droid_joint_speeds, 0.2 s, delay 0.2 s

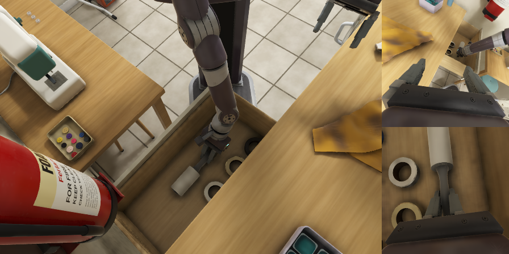R joints -27 87 53 17 109 -31 134, 478 -98 704, 38 -35 -86, -67 -74 0, 22. L joints 73 31 33 130 81 52 -5, 271 278 1044, 66 -49 -56, -49 -86 18, 94. Torso joints 845. Camera 750 -66 1623, -40 -9 -91, 4 99 -11

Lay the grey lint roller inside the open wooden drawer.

[0.00, -0.03, 0.03, 0.01, -0.01, 0.00, 0.00, 0.47, 0.01, 0.00, 0.00, 0.00, -0.01, 0.00, 0.00, 0.00, 0.000]
